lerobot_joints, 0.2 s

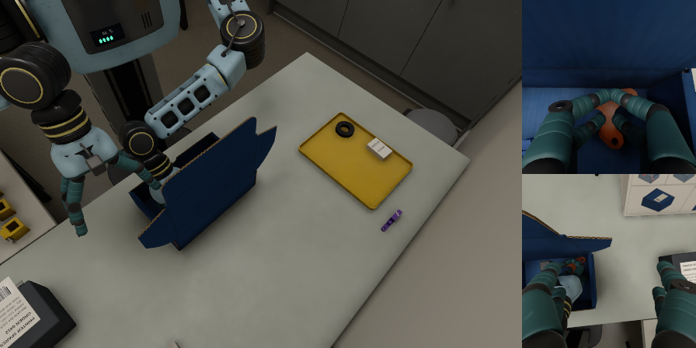R joints 109 57 -90 116 -95 88 -35, 498 -208 234, 41 -2 -91, 7 -100 5, 112, tips 19 -66 131, 19 66 131, -19 66 131, -19 -66 131. L joints 83 -6 -103 78 -129 82 11, 511 -98 30, 56 8 -83, 15 -99 0, 0, tips 19 7 128, 19 -4 127, -19 -11 130, -19 11 130. Torso joints 614. Base. Camera 820 -186 739, -37 35 -86, 61 79 6
{"right_j1.pos": 108.9, "right_j2.pos": 56.7, "right_j3.pos": -90.0, "right_j4.pos": 116.1, "right_j5.pos": -95.3, "right_j6.pos": 88.4, "right_j7.pos": -35.3, "right_grip.pos": 100, "right_thumb_x.pos": 18.5, "right_thumb_y.pos": -66.1, "right_thumb_z.pos": 130.9, "right_index_x.pos": 18.6, "right_index_y.pos": 65.9, "right_index_z.pos": 130.9, "right_middle_x.pos": -18.6, "right_middle_y.pos": 66.1, "right_middle_z.pos": 130.8, "right_ring_x.pos": -18.6, "right_ring_y.pos": -66.3, "right_ring_z.pos": 131.1, "left_j1.pos": 83.0, "left_j2.pos": -6.5, "left_j3.pos": -102.6, "left_j4.pos": 78.2, "left_j5.pos": -129.3, "left_j6.pos": 81.7, "left_j7.pos": 11.2, "left_grip.pos": 0, "left_thumb_x.pos": 18.6, "left_thumb_y.pos": 7.0, "left_thumb_z.pos": 128.1, "left_index_x.pos": 18.6, "left_index_y.pos": -4.1, "left_index_z.pos": 127.0, "left_middle_x.pos": -18.6, "left_middle_y.pos": -11.0, "left_middle_z.pos": 129.9, "left_ring_x.pos": -18.6, "left_ring_y.pos": 10.9, "left_ring_z.pos": 130.1, "t1.pos": 614.2, "forward.pos": 0.0, "left.pos": 0.0, "turn_left.pos": 0.0}

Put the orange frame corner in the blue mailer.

{"right_j1.pos": 108.9, "right_j2.pos": 56.7, "right_j3.pos": -90.0, "right_j4.pos": 116.1, "right_j5.pos": -95.3, "right_j6.pos": 88.4, "right_j7.pos": -35.3, "right_grip.pos": 100, "right_thumb_x.pos": 18.5, "right_thumb_y.pos": -66.3, "right_thumb_z.pos": 130.8, "right_index_x.pos": 18.6, "right_index_y.pos": 65.8, "right_index_z.pos": 131.0, "right_middle_x.pos": -18.6, "right_middle_y.pos": 66.0, "right_middle_z.pos": 130.9, "right_ring_x.pos": -18.6, "right_ring_y.pos": -65.9, "right_ring_z.pos": 130.7, "left_j1.pos": 83.0, "left_j2.pos": -6.4, "left_j3.pos": -102.6, "left_j4.pos": 78.3, "left_j5.pos": -129.3, "left_j6.pos": 81.7, "left_j7.pos": 11.2, "left_grip.pos": 0, "left_thumb_x.pos": 18.6, "left_thumb_y.pos": 12.0, "left_thumb_z.pos": 130.1, "left_index_x.pos": 18.6, "left_index_y.pos": -10.1, "left_index_z.pos": 129.0, "left_middle_x.pos": -18.6, "left_middle_y.pos": -9.0, "left_middle_z.pos": 128.9, "left_ring_x.pos": -18.6, "left_ring_y.pos": 8.9, "left_ring_z.pos": 129.1, "t1.pos": 614.2, "forward.pos": -0.2, "left.pos": 0.0, "turn_left.pos": 0.0}
